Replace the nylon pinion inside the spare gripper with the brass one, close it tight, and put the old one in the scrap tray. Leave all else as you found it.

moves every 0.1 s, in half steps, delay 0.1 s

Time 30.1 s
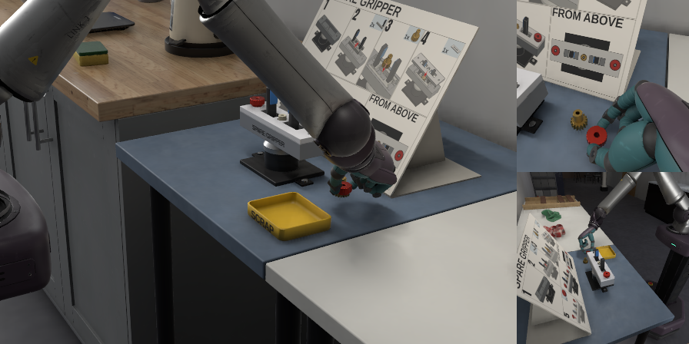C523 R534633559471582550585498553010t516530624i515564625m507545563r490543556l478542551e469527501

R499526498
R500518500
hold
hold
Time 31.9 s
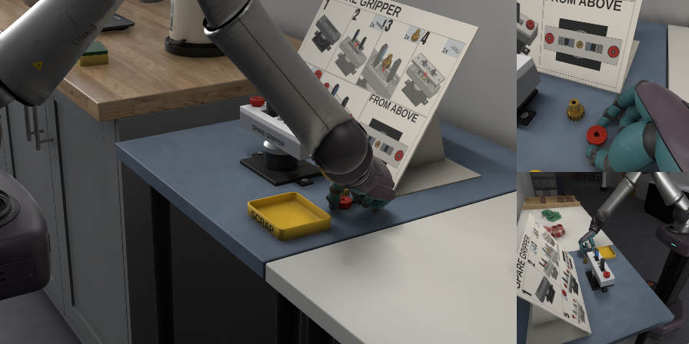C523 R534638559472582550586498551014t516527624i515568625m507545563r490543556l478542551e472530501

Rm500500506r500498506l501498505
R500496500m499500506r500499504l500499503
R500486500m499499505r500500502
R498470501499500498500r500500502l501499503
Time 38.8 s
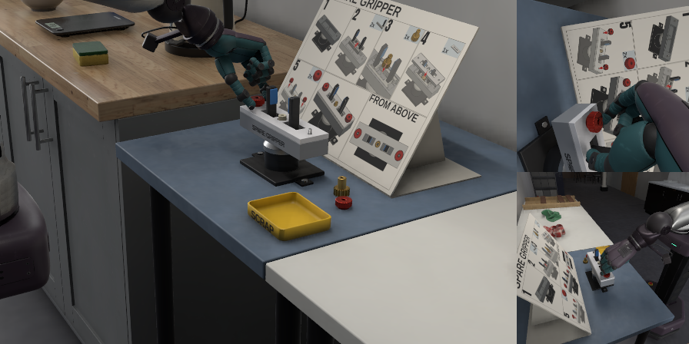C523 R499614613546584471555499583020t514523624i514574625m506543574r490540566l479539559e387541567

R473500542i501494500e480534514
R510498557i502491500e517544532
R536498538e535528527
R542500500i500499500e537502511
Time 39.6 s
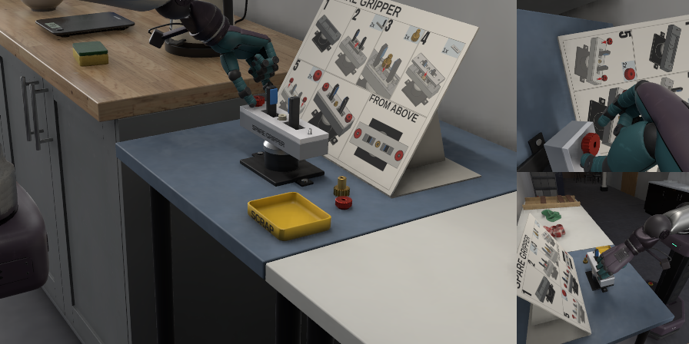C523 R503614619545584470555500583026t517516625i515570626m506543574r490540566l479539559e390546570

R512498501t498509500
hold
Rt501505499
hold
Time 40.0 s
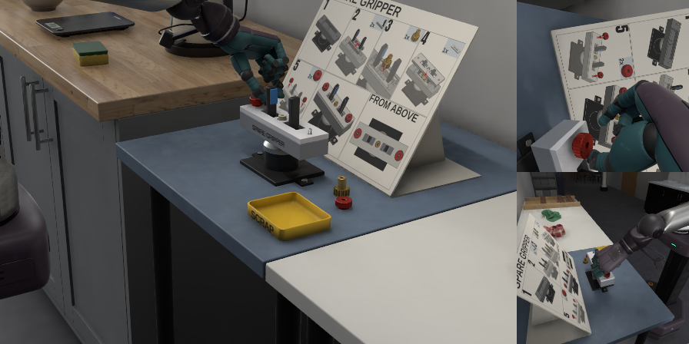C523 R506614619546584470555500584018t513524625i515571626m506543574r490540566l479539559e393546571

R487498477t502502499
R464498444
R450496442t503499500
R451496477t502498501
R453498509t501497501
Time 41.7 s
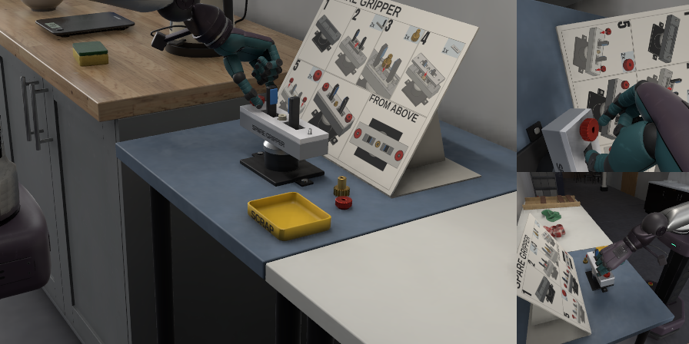C523 R502614613545584470555500584019t514523624i515571625m506543574r490540566l479539559e389542568

R447498519e453522498
R458500532i501496500e465528506
R493498554i502492499e502540523
R527498551i502492499e531538532
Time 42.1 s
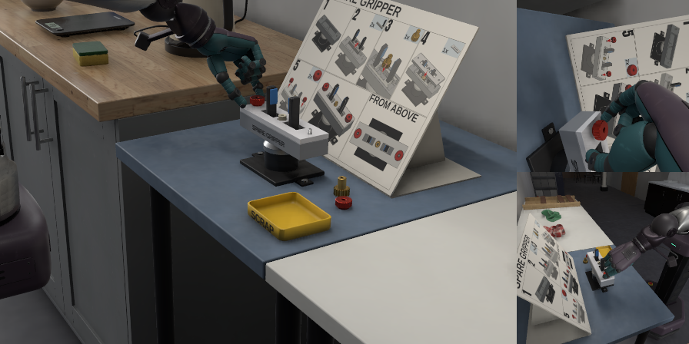C523 R494614616546584471555500584022t515523624i514576626m506543574r490540566l479539559e382544567

R541500516i500498500e538514519
R543500484i499501500e536492505
R550496476i499501500e544486503
R541496465e533478495
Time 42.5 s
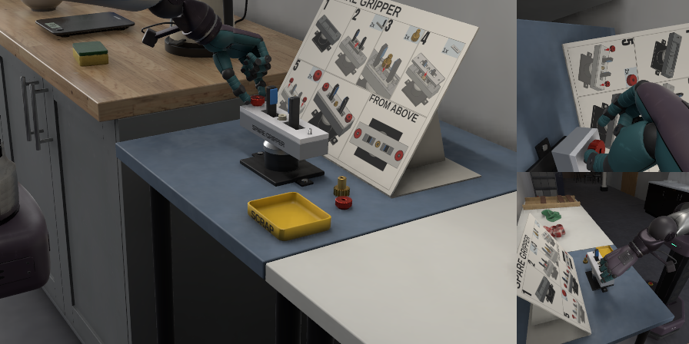C523 R498614621545584470555500584020t517521624i515570625m506543574r490540566l479539559e387548570

R507498441t496505500e500460478
R473498444t497508499e472462469
R457498476t499503500e461488483
R453498509t501500500e461514497
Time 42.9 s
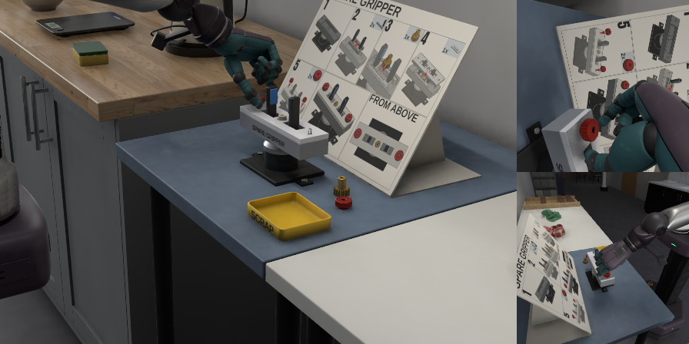C523 R502614613545584470555500584019t514523624i515570625m506543574r490540566l479539559e389542568

R448500516t501499500e453522498
R457500530i501496500e465528506
R493498554i502492499e503542525
R527498551i501491499e533538531
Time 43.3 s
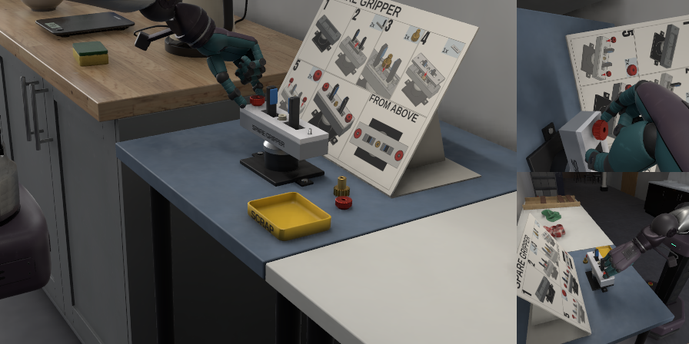C523 R494614615546584471555500584022t515523624i514577626m506543574r490540566l479539559e382544567

R542500518i500498500e538514519
R544500485e537492507
R550496476i500501500e544486503
R543496464i500501500e531478496
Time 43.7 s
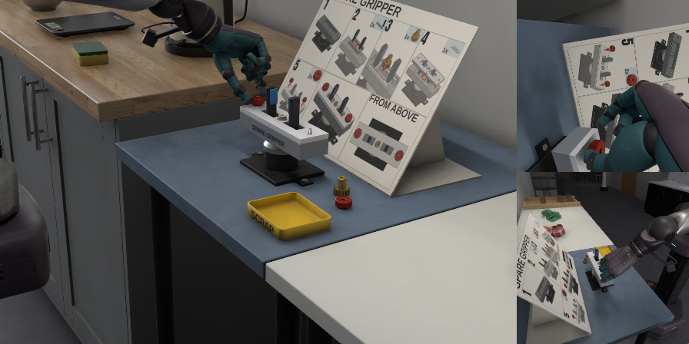C523 R498614621545584470555500584020t518521624i515570625m506543574r490540566l479539559e387548570

R509498440t495505500e499460476
R473498444t497508499e472462469
R456498477t499503500e461488483
R453498509t501500500e459514498
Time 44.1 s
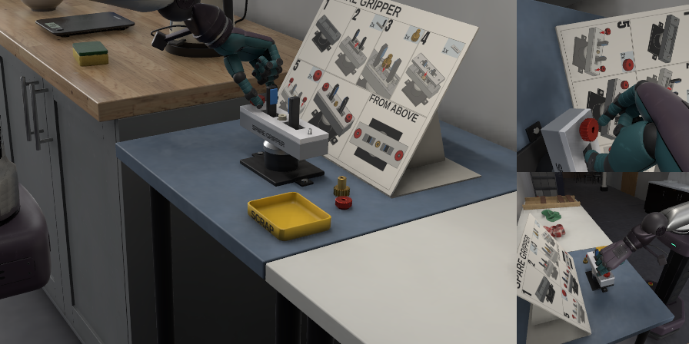C523 R502614613545584470555500584019t514523625i515571625m506543574r490540566l479539559e389542568

R448500516e453522498
R458500529i501495499e467528505
R493498554i501492499e502540523
R527498551i501491499e533538531
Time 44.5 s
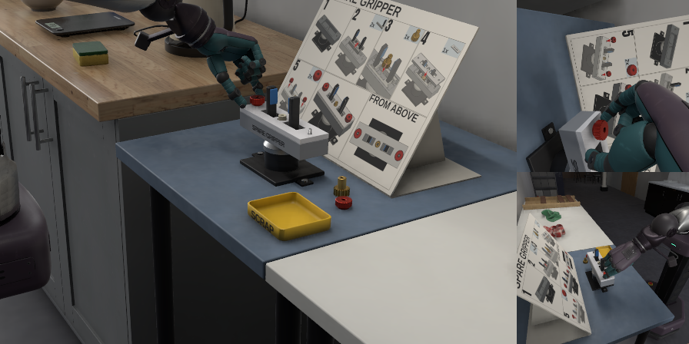C523 R496614615546584470555499584022t515523624i514578626m506543574r490540566l479539559e382544567

R542500518i500498500e538514519
R544500485i500501500e537492507
R550496476e542486504
R554496483e546492507
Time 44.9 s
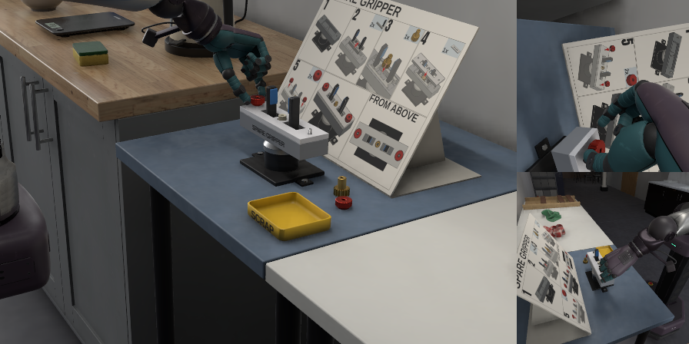C523 R498614621545584470555500584020t518521625i515570625m506543574r490540566l479539559e387548570

R541498493t495505499e534498506
R521498499t496509499e517500503
Rt498508499e505502502
Rt500506499
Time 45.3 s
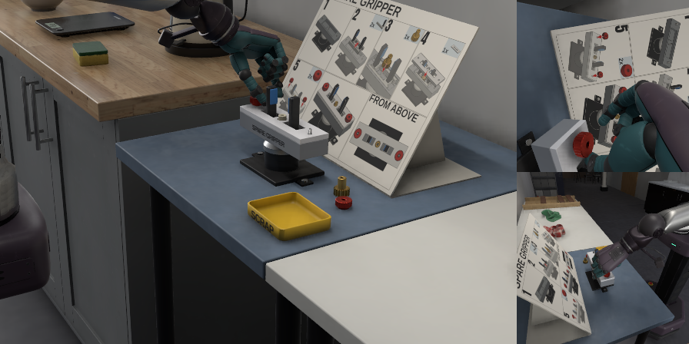C523 R506614619545584470555500584021t514521624i515571625m506543574r490540566l479539559e393547571

hold
hold
Rt502501500
R486498480t502500500
R463498447500502500500t503499500e465466473
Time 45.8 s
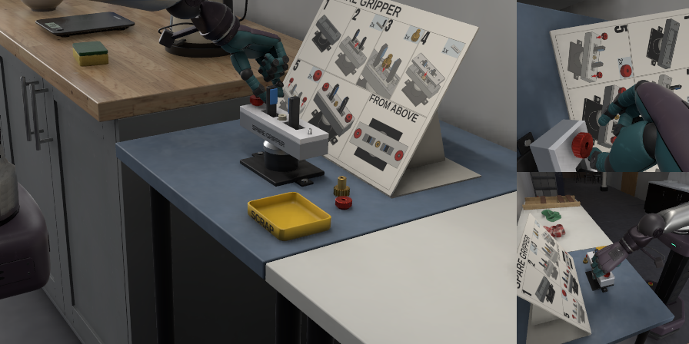C523 R506614619546584470555500584016t513526624i515571625m506543574r490540566l479539559e393547571

R450498442
R453498476t502498501
R455498508t500498500
R449500518t500498501i500498500
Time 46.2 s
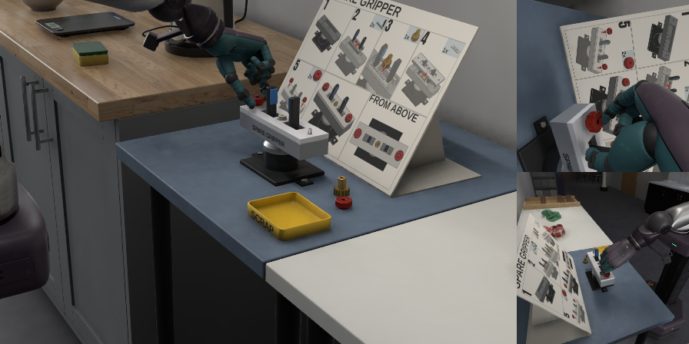C523 R499614612546584470555499583018t516525624i515573625m506543574r490540566l479539559e387542567

R457500530i500495500
R493498554i501491499
R527498551i501491499
R542500518i500498500e540510518
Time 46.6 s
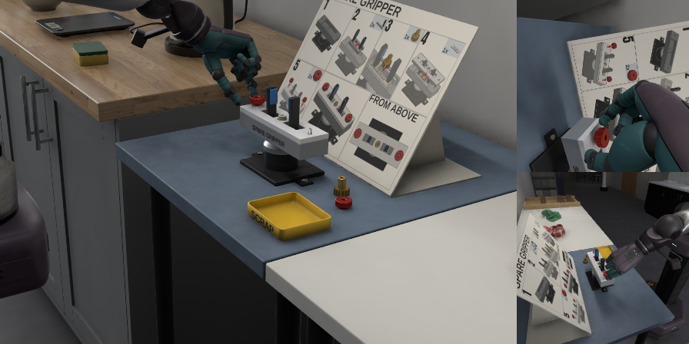C523 R494613619546584470555500583019t515523625i515570625m506543574r490540566l479539559e382547568

R544500485i500501500
R550496476
R541496465t497502499
R507498441t495505499
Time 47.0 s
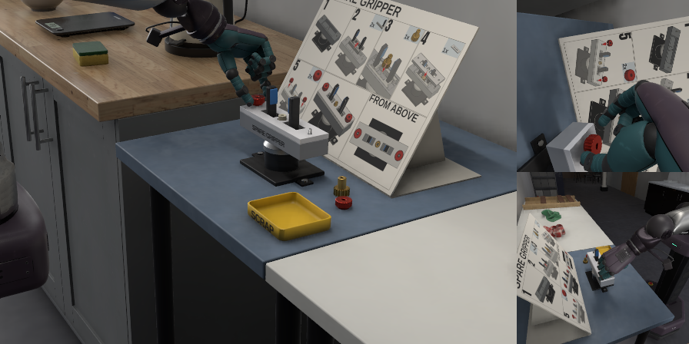C523 R501614619545584469556500583025t519517625i515570625m506543574r490540566l479539559e388547571

R473498444t496508498
R457498476t499502499
R455498508t501500500
R449500518e457516494
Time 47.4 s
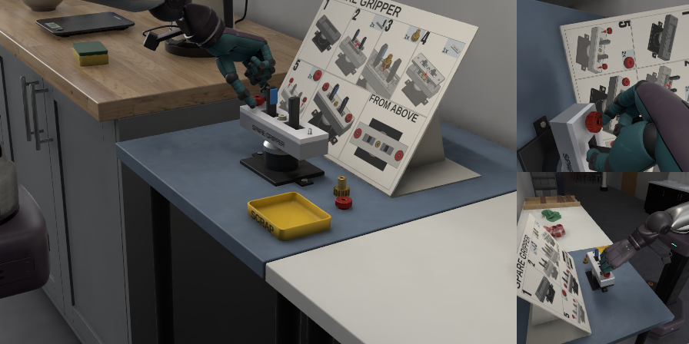C523 R499614612545584470556500583020t514524624i515574626m506543574r490540566l479539559e387543567

R458498532
R492498553i501492499
R527498551i501492499
R542500518i500498500
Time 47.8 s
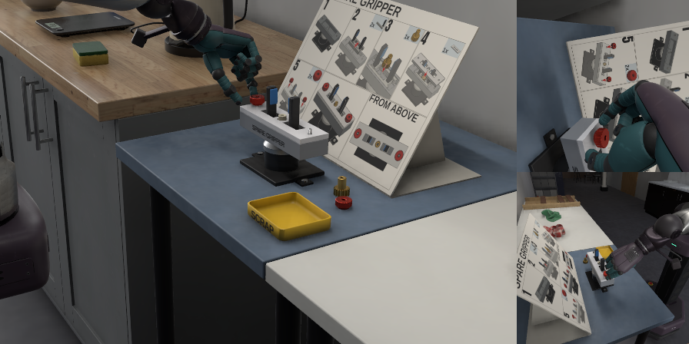C523 R494613619546584470555500583019t515523624i515571625m506543574r490540566l479539559e382546568

R544500485i500501500
R550498476
R540498463t497502500
R508498438t495505500e501456475
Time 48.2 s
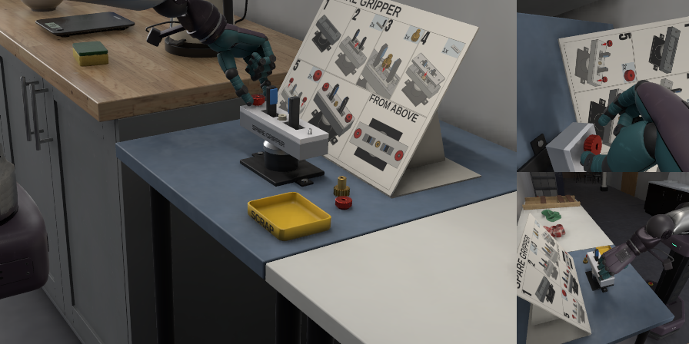C523 R501614619545584469556500583025t519517625i515571625m506543574r490540566l479539559e388548571

R473498444t496508499
R456498479t499503500
R453496509t501500500
R448498516t501499500i500498500
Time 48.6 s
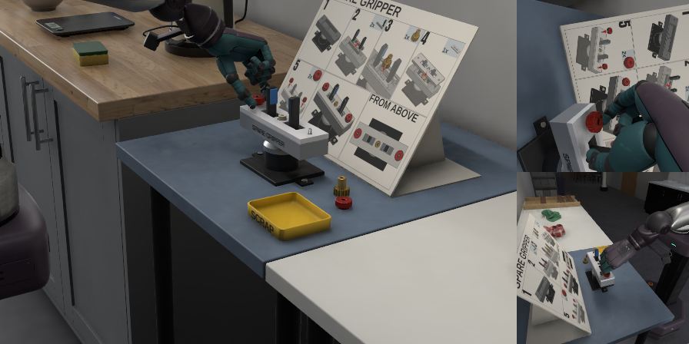C523 R499614613545584470556500583020t514524624i515574625m506543574r490540566l479539559e387543567

R457498530
R493498554i501492500
R527498551i501491499e534534530
R542500518i500498500
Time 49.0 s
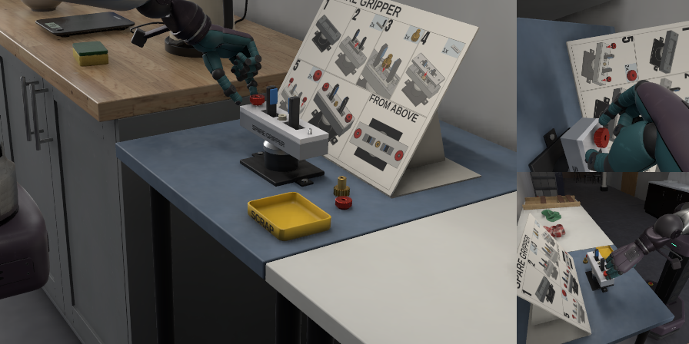C523 R494613619546584470555500583019t515523624i515571626m506543574r490540566l479539559e382547568

R543500484
R550498476i500502500
R541498465
R507498441t496505500
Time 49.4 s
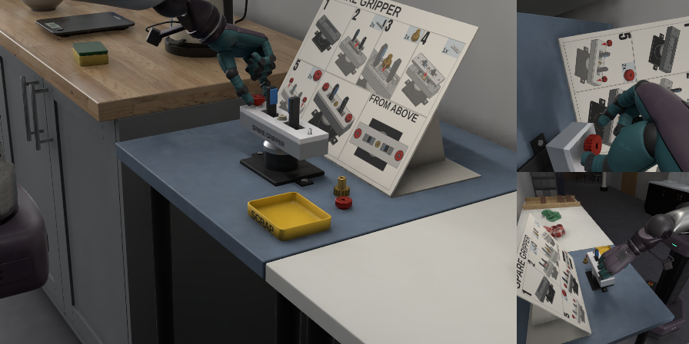C523 R501614619545584469556500583025t518517625i515570625m506543574r490540566l479539559e388548571

R473498444t497508499
R456498477t499503500e464484480
R453498509t501500500e463508493
R449498518t501499500i500498500e456516497
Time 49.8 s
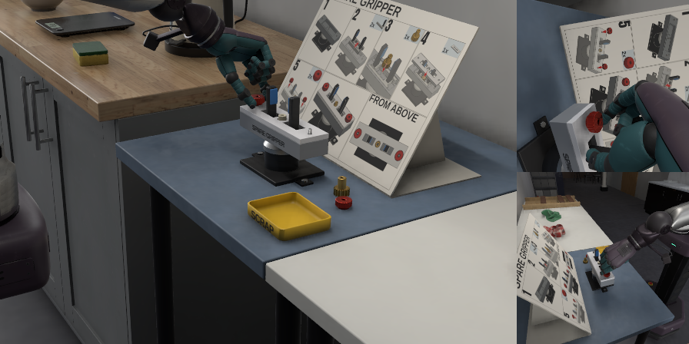C523 R499613612545584470556500583020t514524624i515574626m506543574r490540566l479539559e387543567

R459498531
R494498552i501492500
R527498551i501491499
R539500517i500498500
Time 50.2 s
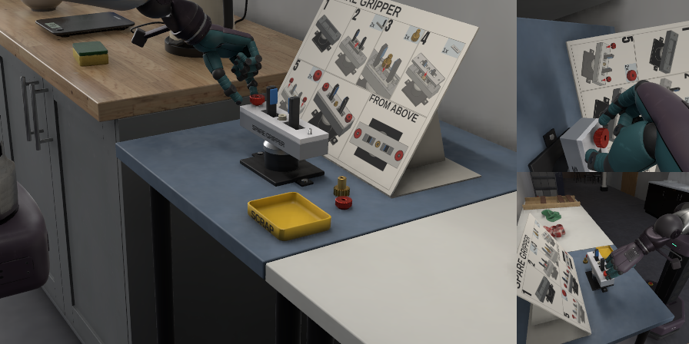C523 R494613619546584470555500583019t515523624i515571626m506543574r490540566l479539559e382546568

R544498485
R550498476
R554498483i500501500
R543498493t495505500
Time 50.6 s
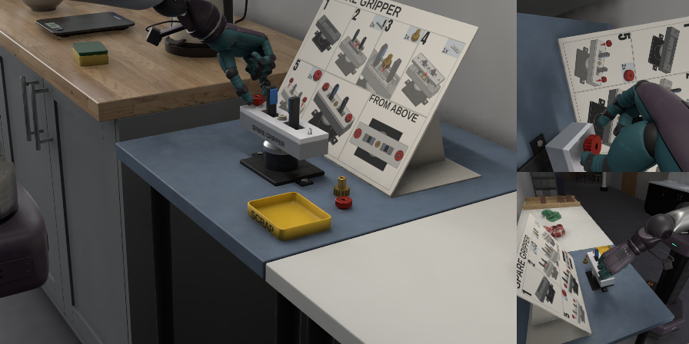C523 R501614619545584469556500583025t518517625i515570626m506543574r490540566l479539559e388548571

Rt496509499
Rt499508499
Rt500506499
hold
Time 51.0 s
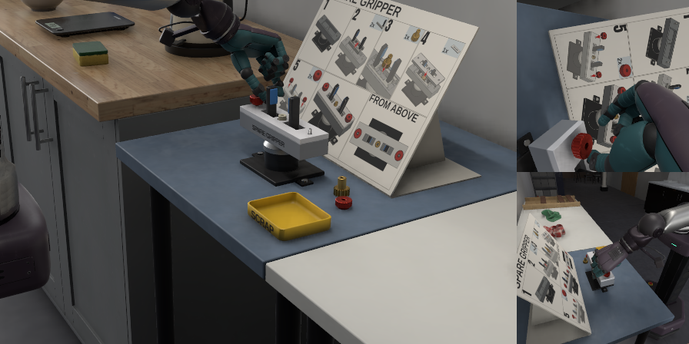C523 R506613619545584470556500583018t513524624i516571626m506543574r490540566l479539559e392548572

Rt502502500
hold
R485500478t503500500e489482487
R462500445
R450500442t503499500
R453498476t502498500
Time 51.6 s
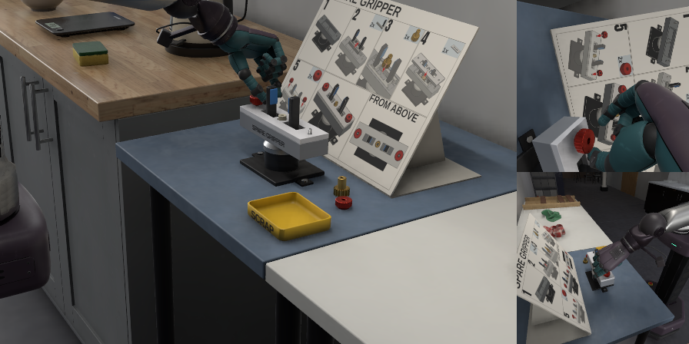C523 R504614616545584470555500583016t514526624i516571626m506543574r490540566l479539559e391545570

R455498508t500498500
R447500519
R457500530t499499500i500495499
R493498554i501492499e506536522
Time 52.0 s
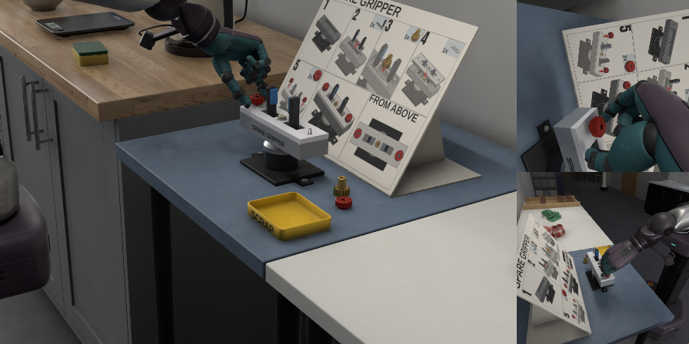C523 R497614614545584470556499583022t516524624i514577626m506543574r490540566l479539559e383545568

R529498550i501492499e536532529
R542500518i500498500
R544500485i499500500
R549498477
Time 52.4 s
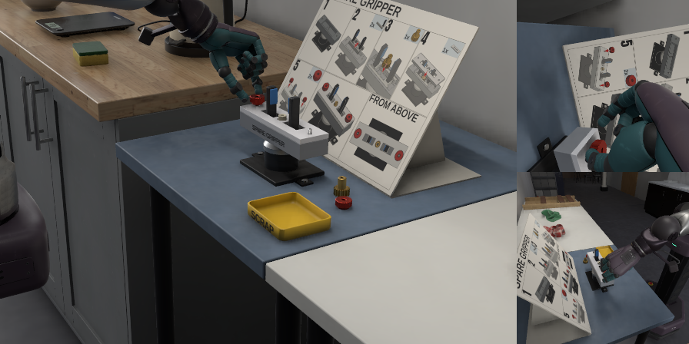C523 R496614621545584470556500583018t515523624i516569625m506543574r490540566l479539559e385549571

R541496465i500501500
R508498438t496505500
R475498443
R456498477500498500500
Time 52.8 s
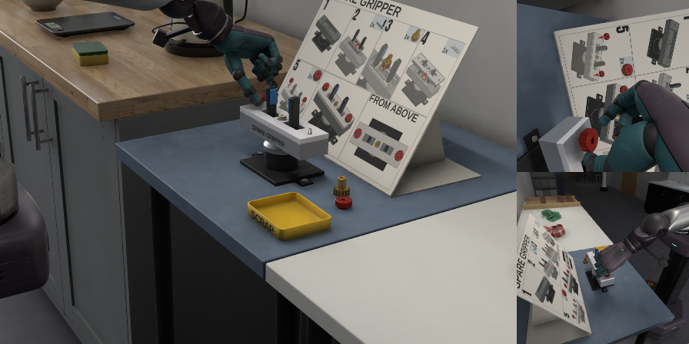C523 R503614616545584470556500583021t515521624i515571625m506543574r490540566l479539559e390546570

R453498509t501500500
R447500519t500499500e457514494
R457498530i501495500
R496498551i501492499
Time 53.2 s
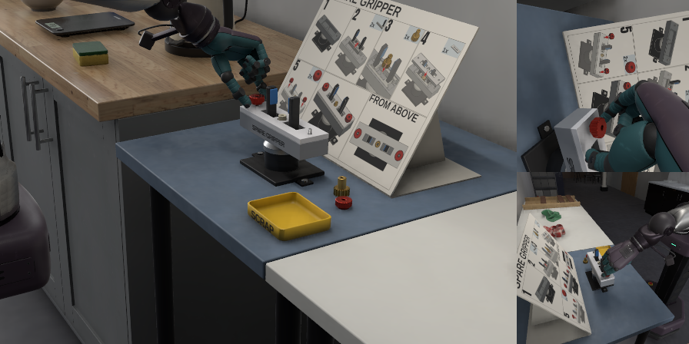C523 R496614615545584470555500583022t515523624i514577626m506543574r490540566l479539559e383545568

R531498550i500494499
R542500518i500499500
R544500485
R549496477i500501500
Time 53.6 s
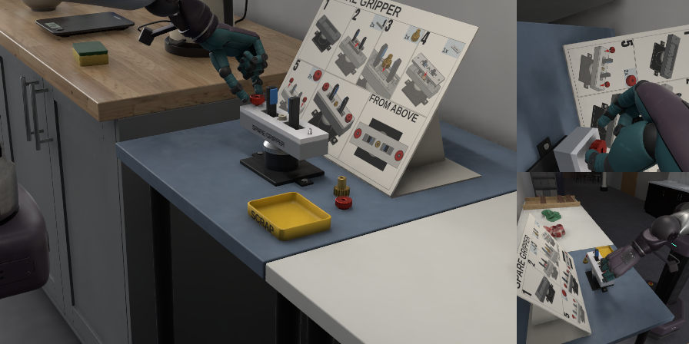C523 R497614621545584470555500583019t515522625i515569625m506543574r490540566l479539559e385549571

R539498466
R503498443t500506499e499458476
R470498443t501506499
R456498477t501502500
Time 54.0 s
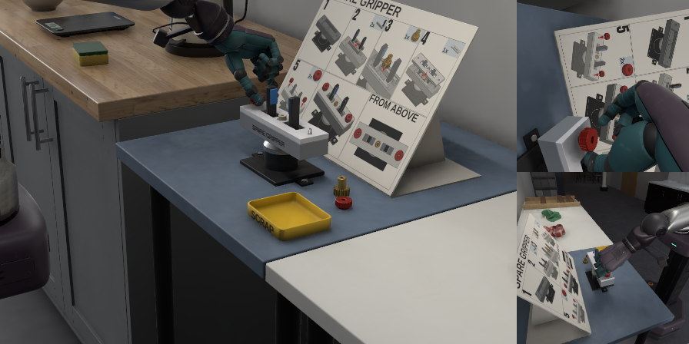C523 R503614616545584470555500583020t515522625i515570625m506543574r490540566l479539559e390546570

R455498508
R449500518t500499500i500498500
R453500518
R482498522i501492499
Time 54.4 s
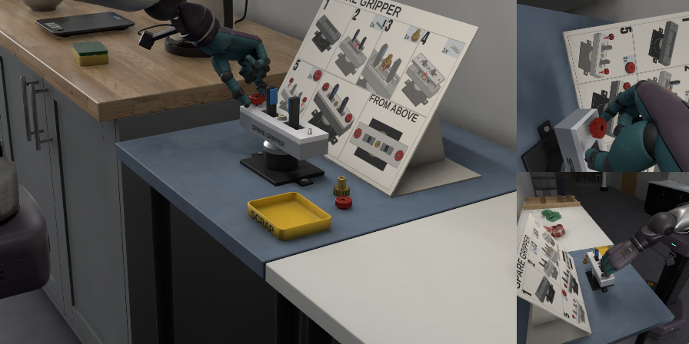C523 R496614615546584470555500584021t515524624i515577626m506543574r490540566l479539559e383544568

R516498519
R536500509i500497500e533504513
R533500495i499500500
R522498490i500501500
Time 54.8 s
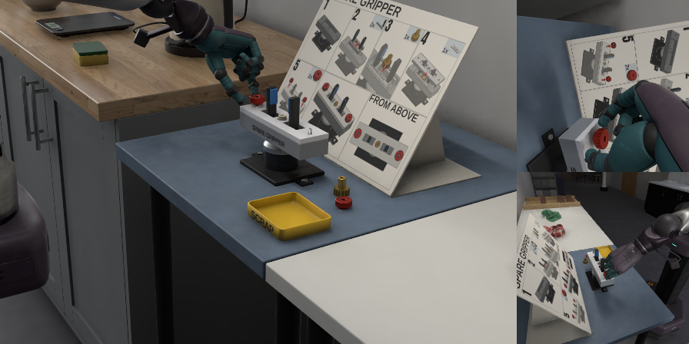C523 R496614618545584470555500583018t515523624i516569625m506543574r490540566l479539559e383547569

Ri500501500
hold
hold
hold
hold
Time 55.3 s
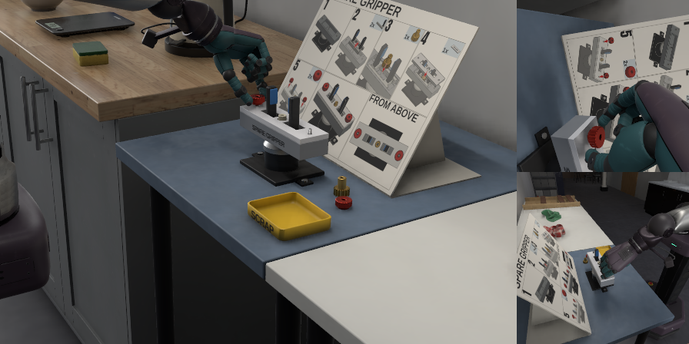C523 R498614617545584470555500583019t515523624i515570625m506543574r490540566l479539559e386546569

hold
R500496496
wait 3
R498498496500498500500t500504500i500496500
R498498496500494500500
R498500496500490500500t500504500i500496500
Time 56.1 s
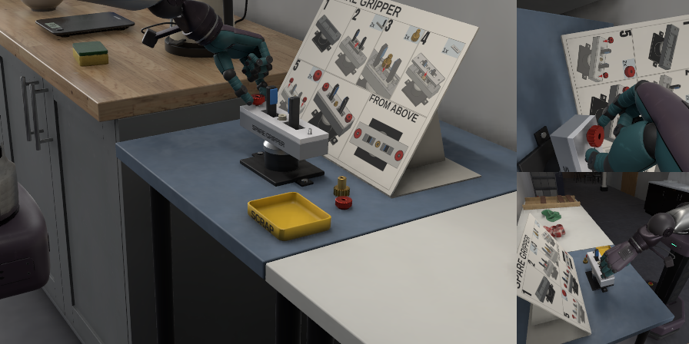C523 R498613617546584470555500584016t515525624i515569625m506543574r490540566l479539559e386545569

R500500496500486500500t500504500i500496500
R500500496500482500500i500498500
R500496496502480499500t500503500i499500500
R497488495t500502500i500496499
